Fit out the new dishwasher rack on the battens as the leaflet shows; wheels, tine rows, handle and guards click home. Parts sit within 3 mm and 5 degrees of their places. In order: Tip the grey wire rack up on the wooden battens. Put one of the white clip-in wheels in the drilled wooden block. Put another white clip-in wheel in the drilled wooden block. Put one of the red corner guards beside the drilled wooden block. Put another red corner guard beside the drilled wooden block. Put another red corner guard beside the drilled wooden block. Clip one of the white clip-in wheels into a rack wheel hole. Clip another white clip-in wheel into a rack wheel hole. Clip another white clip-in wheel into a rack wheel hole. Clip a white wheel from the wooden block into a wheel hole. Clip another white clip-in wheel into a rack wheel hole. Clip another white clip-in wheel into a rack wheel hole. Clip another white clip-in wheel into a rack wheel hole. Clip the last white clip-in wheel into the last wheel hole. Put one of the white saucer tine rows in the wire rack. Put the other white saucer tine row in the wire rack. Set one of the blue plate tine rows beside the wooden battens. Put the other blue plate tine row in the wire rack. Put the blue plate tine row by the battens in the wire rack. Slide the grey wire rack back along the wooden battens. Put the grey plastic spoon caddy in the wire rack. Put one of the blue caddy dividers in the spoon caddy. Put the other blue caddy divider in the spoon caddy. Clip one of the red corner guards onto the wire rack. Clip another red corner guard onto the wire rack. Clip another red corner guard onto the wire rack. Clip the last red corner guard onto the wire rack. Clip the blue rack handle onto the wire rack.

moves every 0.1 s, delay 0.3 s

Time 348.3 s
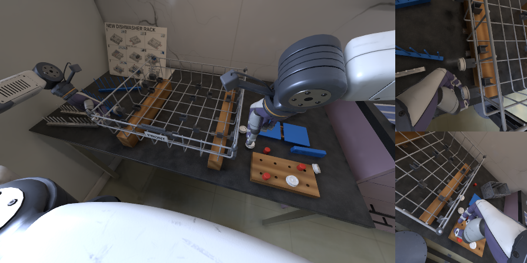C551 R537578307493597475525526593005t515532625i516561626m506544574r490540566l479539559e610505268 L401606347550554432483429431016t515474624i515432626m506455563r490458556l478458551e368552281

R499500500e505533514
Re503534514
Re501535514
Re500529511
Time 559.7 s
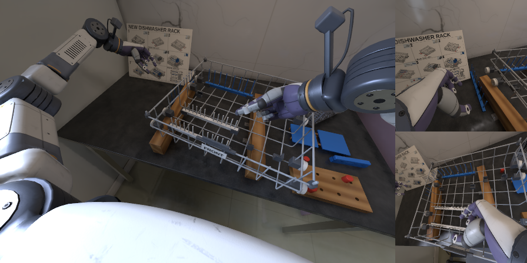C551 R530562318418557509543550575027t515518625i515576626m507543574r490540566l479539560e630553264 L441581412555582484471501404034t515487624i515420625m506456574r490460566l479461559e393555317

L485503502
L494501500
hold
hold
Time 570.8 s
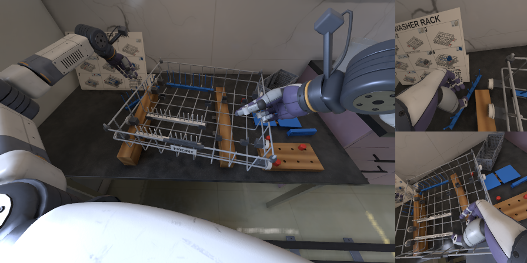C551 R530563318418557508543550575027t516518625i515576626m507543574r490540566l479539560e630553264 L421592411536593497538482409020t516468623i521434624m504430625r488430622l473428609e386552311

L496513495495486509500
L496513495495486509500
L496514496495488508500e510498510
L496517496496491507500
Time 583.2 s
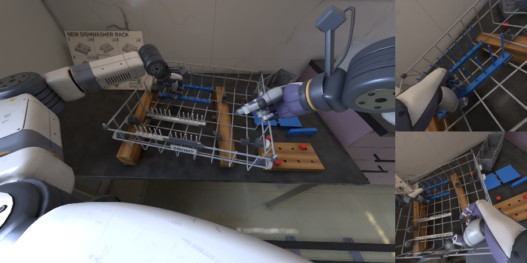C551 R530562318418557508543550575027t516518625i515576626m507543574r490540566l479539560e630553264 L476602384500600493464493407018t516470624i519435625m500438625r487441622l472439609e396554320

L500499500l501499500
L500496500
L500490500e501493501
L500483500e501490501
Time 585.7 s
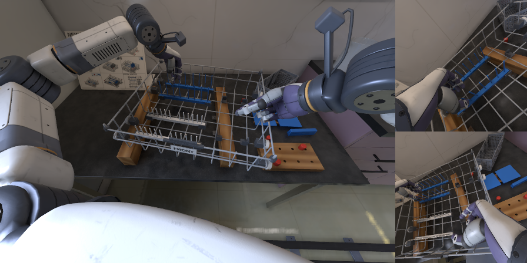C551 R530563318418557508543550575027t516518625i515576626m507543574r490540566l479539560e630553264 L476579384500600492464493407033t515478626i521427627m504431626r488438620l473433609e398546321

Lm501490498r500499480l500503476
Li500497499r500499494l500500491
Lr500500498l501500497
Rt499499500i500501500m500500501 Lr500500498
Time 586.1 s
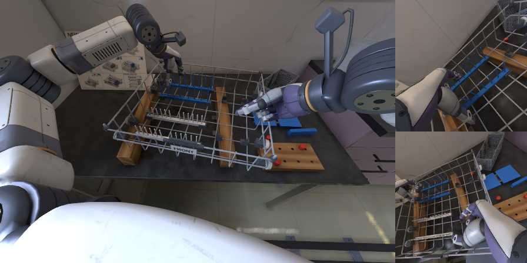C551 R530563318418557508543550575027t516518625i515576626m507543574r490540566l479539560e630553264 L476579384500600492464493407096t515511623i524396625m506395626r490461572l479462567e398546321

Rt499493501i501509501m499501511 Lr500500498l501500498
Rt499483501i504519501m498514534 Ll500500498
Rt500475499i505524499m499544547 Lr500499499
Rt501477497i506520497m501558537
Ri505511497m502548515 Ll500500499
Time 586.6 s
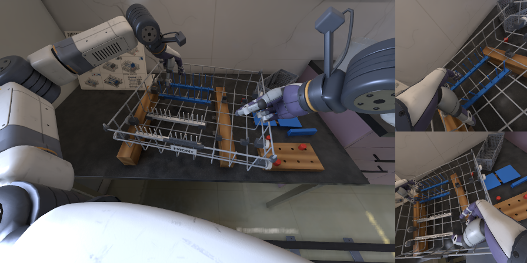C551 R530563318418557508543550575028t515517625i515577626m507543575r490540566l479539560e630553264 L476579384500600492464493407096t515512623i524394624m506394625r490460568l479461562e398546321

Rm501525502
Ri502501500m500509499
hold
hold
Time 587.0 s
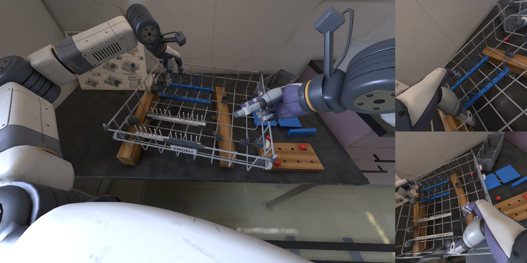C551 R530563318418557508543550575091t515491624i521603625m506591626r490540566l479539560e630553264 L476579384500600492464493407096t515512623i524394624m506394625r490460566l479461560e398546321

R501500501501498499500t500513502i500490501m500493500 L495497498500503500500t500494501i500507501m500507500
R503501503503495498500t500518502i500488501m500488500 L488493496500506500500t500489501i500512501m500512500
R506501506505491497500t499516501i500487500m500488500 L477488494501511500500t500487501i500513500m500512500
R508502508506487496500t499512500i500489500m500488500 L469483492501515499500t500488500i500511500m500512500
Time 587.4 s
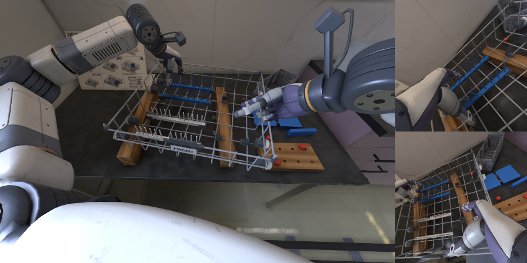C551 R530563318418557508543550575096t515487623i524606624m506606625r490540566l479539560e630553264 L476579384500600492464493407096t515512623i524394624m506394625r490460566l479461560e398546321

R508502509507485495500t500513500i500488500m500488500 L465480490500518499500t500488500i500512500m500512500
R508502509508484494500t500514500i500488500m500488500 L464480489500519499500t500488500i500513500m500512500e478496478
R509502510508484494500t500511500i500488500m500488500 L465482490501519499500t500487500i500512500m500512500
R509502510508484495500t500503500i500495500m500488500 L469484491501519500500t500489500i500510500m500512500
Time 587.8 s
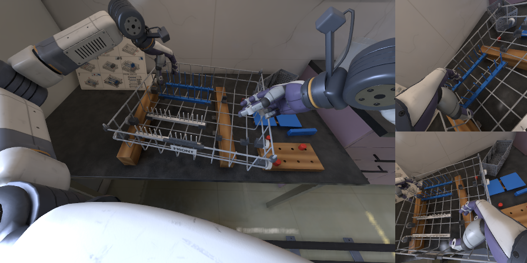C551 R533563320420560502534543583070t515506624i524590625m506592625r490540566l479539560e631555262 L467574381499600493450494414074t515498624i524409625m506408625r490460566l479461560e391546315

R509502510508484495500t500502500i500495500m500495500 L476491493501519500500t500492500i500505500m500505500
R509503510508484494500t500502500i500496500m500496500 L484497496500519499500t500498500i500503500m500504500
R509503510508484494500t500504499 L489502498500519499500t500502500m500501500
R509502510508484494500t500502500 L493505498501519500500t501492498i500506499m500506499r500500499l500499499
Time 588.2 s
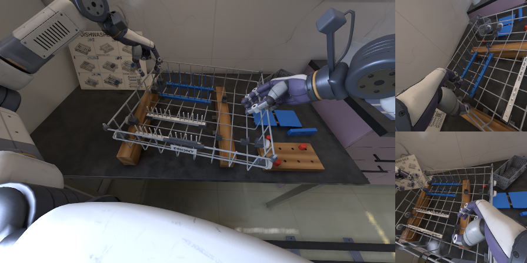C551 R537564324426567490516531594042t515519625i524576625m506577625r490540566l479539560e631557261 L452566377499600495428496431044t515483624i524425625m506423625r490460566l479461560e383545307

R508502509508484494500t500506499i500497499m500497499r500500499l500500499 L494506498501519500500t500499500i500501500m500501500r500501500l500499500
R508502508509483495500t500499500i500501500m500499500r501500500l501500500 L494506498501519499500t501489498i500505499m500505499r500500499l501500499
R509502509509483495500i500501500l501500500 L494505498501519499500t500502501i500497501m500498501r500500501l501500500
R509502509508484494500r500500501 L494505498500519500500
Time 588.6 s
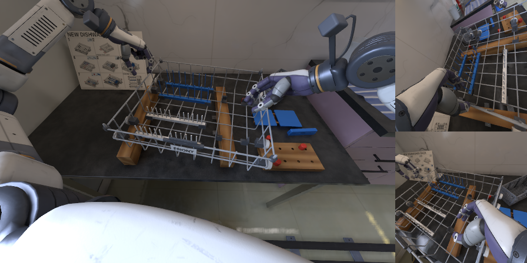C551 R541565328436574482495519598035t515522624i524572625m506573625r490540566l479539560e631559261 L447566375499600497411497454037t515480624i524429625m506428625r490460566l478461560e382546306

R508502509508484494500 L494505499500519500500
R508502509508484494500 L493506499501519499500i500499500m500499500
R508503509508484494500e496498507 L493506498501518499500
R508502508508484494500 L494506498501518500500
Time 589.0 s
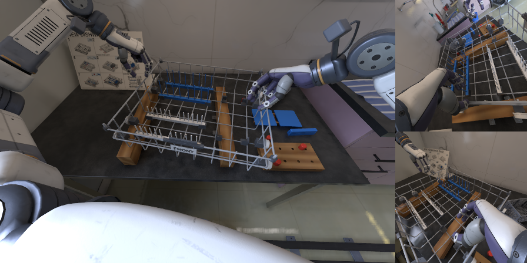C551 R545566332447582477472508596035t515522624i524572625m506572625r491540566l479539559e629561264 L444568375499600498402499481033t515476624i524429626m506429625r490460566l479461559e384548308

R509502508508484494500 L495508498501515500500
R508503508508484495500 L496511499500511500500
R508503508508484495500 L498511499500507500500e501499500
R508502508508484494500 L499509500
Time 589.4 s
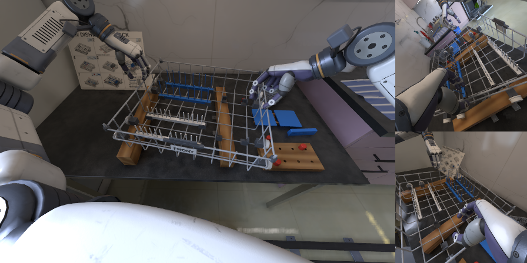C551 R549568335460589476450500586036t515521624i524572625m506572625r490540566l479539559e627560267 L441571374500600500400500509035t515478625i524428626m506428626r490460566l479461559e386549311

R508501508508484494500 L500504500
R508502508508484494500 L500502500
R508503508508484494500
R509503508508484494500
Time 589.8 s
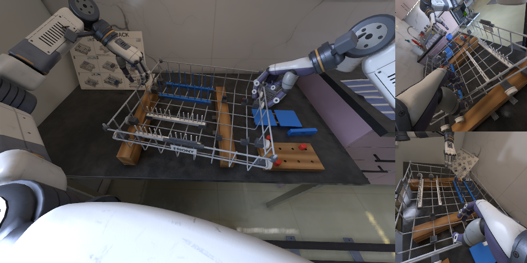C551 R553569339471593478433496574036t515521624i524572625m506572625r490540566l479539559e624561271 L440574373500600500402500520035t515478625i524428626m506428625r490460566l479461559e387549311

R508502508508483494500
R508502507508483495500
R508503507508484495500
R509504507508485494500
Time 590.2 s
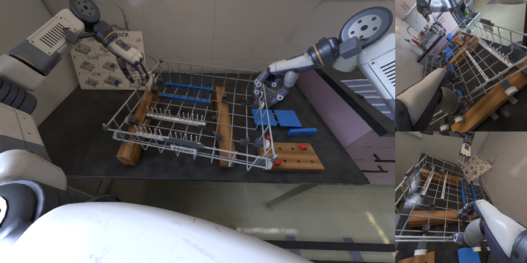C551 R557570343486598486415495552036t515521624i524572625m506572625r490540566l479539559e621560275 L440575374500600500402500520035t515478625i524428626m506428625r490460566l479461559e386549311

R507506506507487495500
R505509505505490497500
R504511503503495498500
R502509501501498499500
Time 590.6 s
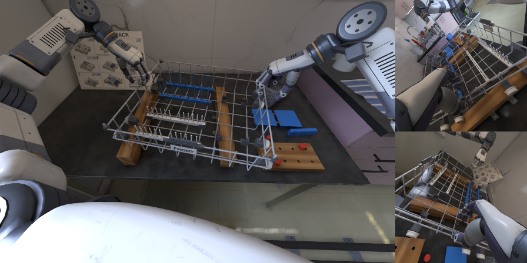C551 R561571346495600494405497532036t515521624i524572625m506572625r490540566l479539559e618559279 L440575374500600500402500520035t515478625i524428626m506428625r490460566l479461559e386549311

R500505500
hold
hold
hold
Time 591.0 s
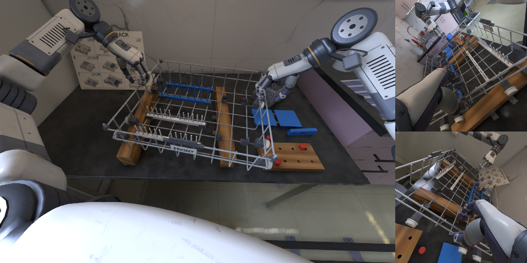C551 R563575348499600500402499521036t515521624i524572625m506572625r490540566l479539559e617561279 L440575374500600500402500520035t515478625i524428626m506428625r490460566l479461559e386549311

R500502500 L500502500
R500505500 L500505500
R500510501e502502497 L500509500
R500513501 L500512499
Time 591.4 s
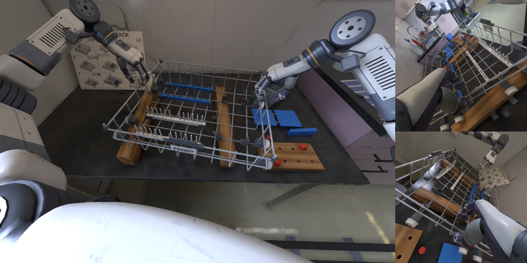C551 R563576348499600500402499520036t515521624i524572625m506572625r490540566l479539559e617561279 L440575374500600500402500520035t515478625i524428626m506428625r490460566l479461559e386549311

R500514501 L500514499
R500513501 L499514500
R500510501 L500510500
R500507500 L500507500
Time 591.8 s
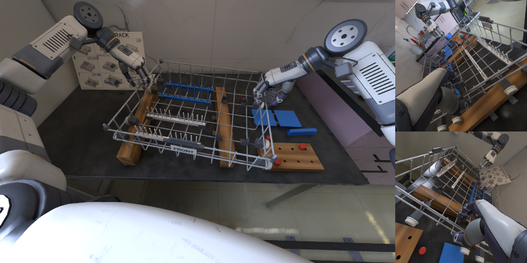C551 R563581348499600500402499520036t515521624i524572625m506572625r490540566l479539559e618563278 L440580373500600500402500520035t515478625i524428626m506428625r490460566l479461559e386551311

R500504500
hold
R500500500
Rt500505500i500495500m500495500 Lt500494500i500506500m500505500
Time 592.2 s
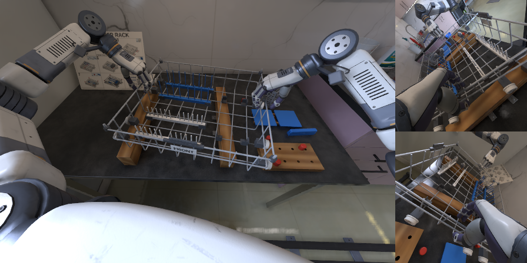C551 R563585348499600500402499520036t515521624i524572625m506572625r490540566l479539559e618565278 L440584373500600500402500520035t515478625i524428626m506428625r490460566l479461559e385552310

hold
Rm500495500 Lt500494500i500506500m500505500
Rt500504500i500495500m500495500 Lt500495500i500506500m500506500
Rm500495500 Lt500495500i500506500m500505500
Rt500503500i500495500m500495500 Lt500495500i500506500m500506500
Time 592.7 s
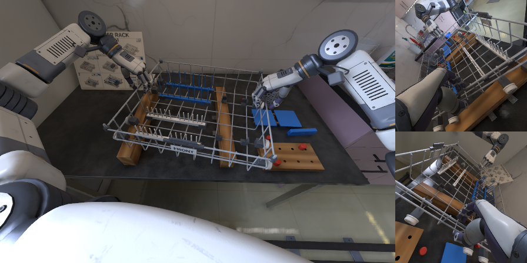C551 R563585348499600500402499520029t515525624i524569625m506568625r490540566l479539559e618565278 L440584373500600500402500520027t515474625i524432626m506431626r490460566l479461559e385552310

Rt500504500i500495500m500495500 Lt500495500i500507500m500506500
Rt500504500i500495500m500495500 Lt500495500i500506500m500506500
Rt500504500i500495500m500495500 Lt500495500i500507500m500506500
Rt500504500i500495500m500495500 Lt500495500i500507500m500506500
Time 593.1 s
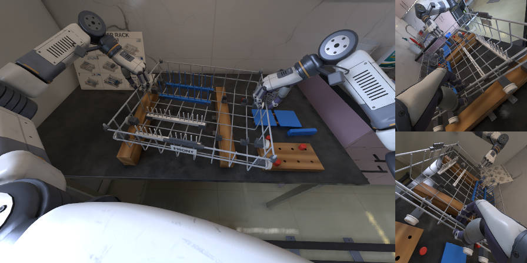C551 R563585348499600500402499520020t515528624i524564625m506563625r490540566l479539559e618565278 L440584373500600500402500520015t515468625i524439626m506438626r490460566l479461559e385552310

Rt500504500i500495500m500495500 Lt500495499m500506499
Rt500504500i500495500m500495500 Lt500494499
Rt500504500i500494500m500496500 Lt501491497i498506498m500504498r500500499
Rt500504500 Lt502479490i496513494m499509494r500500497l500500498
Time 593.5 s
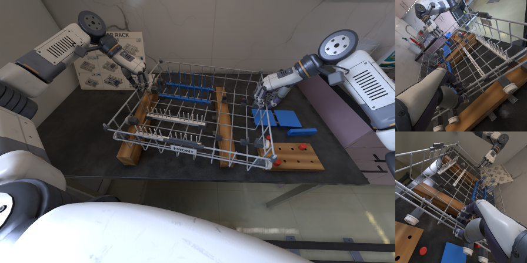C551 R563585348499600500402499520009t515533624i524558625m506556625r490540566l479539559e618565278 L440584373500600500402500520001t515462625i524447626m506445626r490460566l479461559e385552310

Rt500504500 Lt503475487i496515493m499511493
Rt500504500 Li496515493r500500497l501500497
Lt505467480i493519490m498515491r500500497
Rt501509497i498494498m500495498r500500499l500500499 Lr500500497l501499498
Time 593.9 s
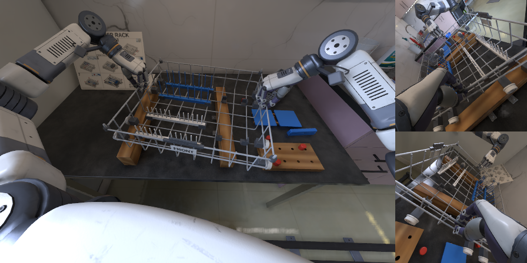C551 R563585348499600500402499520000t515538624i524551626m506551626r490540566l479539559e618565278 L440584373500600500402500520000t515456623i523449626m506449624r490460565l479461559e385552310

Rt502522490i496487495m499489494r500500497l500500498 Lm497515491r500500497l500500498
Rt505534480i494481490m498483489l500500497 Li493519490r500500497l500500498
Rt505535478i493479489m498483488r500500497 Lt505468480l500500498
Rt505535479i493479489m499484490r500500497l501500497 Lr500499497l500499498
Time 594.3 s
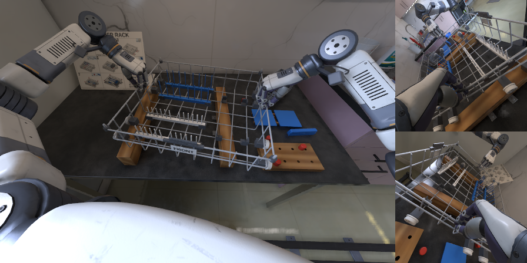C551 R563585348499600500402499520000t515541624i524551626m506550625r490540566l479539559e618565278 L440584373500600500402500520000t516454622i525451625m506451623r490460562l479460556e385552310

Rm499488492r500500497 Ll500499498
R499497500r500500497l501501498 L501498500
R499495500m499489492r500500497l500500498 L501496500r500499499l500499499
R499493500l500500498 L500494499l500499499
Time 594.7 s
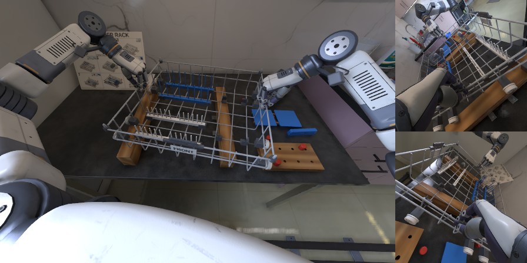C551 R563585348499600500402499520000t516545622i524549625m506544622r490540563l479539557e618565278 L440584373500600500402500520000t515454622i524451625m506452623r490460559l479460553e385552310

R498491500501499500500r500501497l500500498 L499492499r499499499
R496491501501498500500 L497491497500499500500r499499499
R494492502l500501499 L494492495r499498499
R490494504500497500500t505534479r499501499 L490494493500498500500
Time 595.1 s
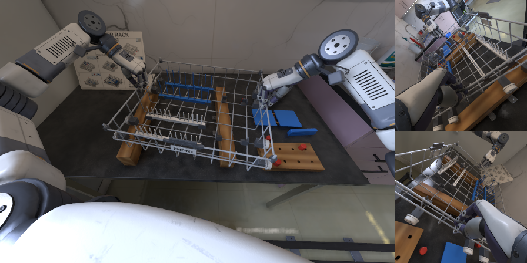C551 R563585348499600500402499520000t516545623i525549625m505543622r490540559l479539553e618565277 L440584373500600500402500520000t515454622i524450625m506452623r490459557l478459551e385552309

R487495507500496500500l500501499 L485495491500496499500
R484493509500495500500r499501499l500501499 L482492490500495499500
R482492509501495500500r500502499 L481493489500496500500
R482493509501495500500l500501500 L481494488501496500500
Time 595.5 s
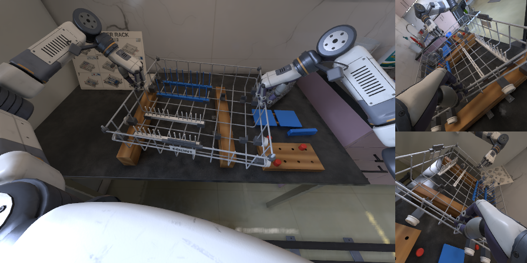C551 R561583350499600500402499518000t516545623i525549625m505543621r490541557l479540552e616564280 L437583372499600500402500518000t515454622i524450625m506452623r490457556l478458551e383552307

R483495509500495499500 L482496488500495500500
R483496509500495499500 L483496489500495500500
R483495509501495500500 L483496490500496500500
R485496507501496500500 L485496490500497500500
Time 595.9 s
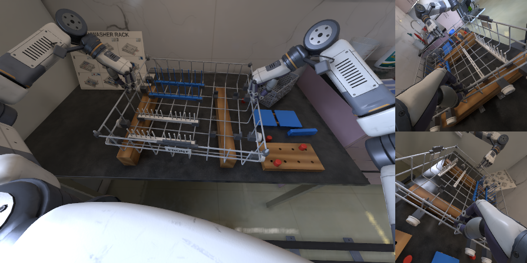C551 R554582354499600500401499511000t516545623i525549625m505543621r490543556l478541551e609562286 L429582368500600500401500511000t515454622i524450625m506452623r489457556l478458551e378552300

R488497505501497500500 L489497491500497500500
R492499503500498500500 L493499494500498500500
R495500501 L496500496
R498501500 L499501498500500500500
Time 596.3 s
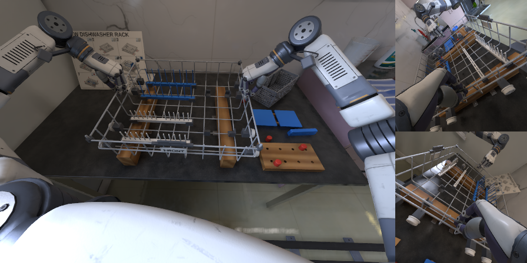C551 R548582358500600500400500505000t516545623i525550625m505543621r490543556l478542551e602561291 L423582364500600500400500505000t515454622i524450625m506452623r489457556l478458551e374551293

R499501499e501499499 L500501498
R500502498t502518491i496489495m500494496e501499500 L501502498t502482492i497510496m499507496
Rt501500500i500499500m500499500e501498500 L501500498t500499500i500501500m500500501
Rt500498500i500502500m500502500 L501499498500500500500t500502500i500498500m500498500
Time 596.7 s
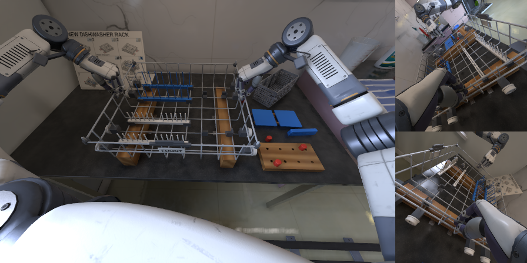C551 R545584360500600500400500503000t516545623i525549625m505543621r490543556l478542551e600561293 L419584363500600500400500502000t515454622i524450625m506452623r489457556l478458551e372551291

Rt500496500i500504500m500504500 Lt500504500i500496500m501496500
Rt499490500i500511499m500514501r500499502l500499501 Lt500510500i499487499m501489500r500501502l500501501
Rt499480501i499525497m501520502r500497503l500500503 Lt500520501i499485499m501479501r501503503l501503503
Ri500522498m501523503r500498506l500499503 Li500483500m501481502r500501505l500501504
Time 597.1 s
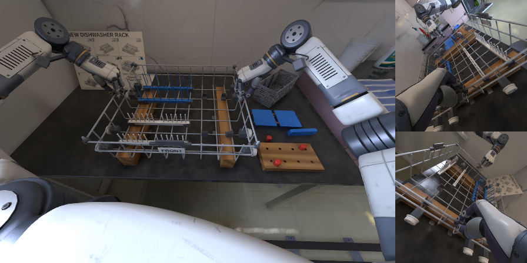C551 R544585360500600500400500502000t517543623i525552626m505544622r490543556l478542551e600561293 L420585363501600500400501502000t515457623i524449626m505451624r489457556l478458551e372551291

R500501500i499512499r500499504l501498506 Lt500512501r500501503l500501503
Rt499496500i499501501m500509501 Lr500499505l500500502
Rr500500502l500500503 Lr500501505l500500503
Rt500499500r500500502l500500502 Lt500501500m500499500
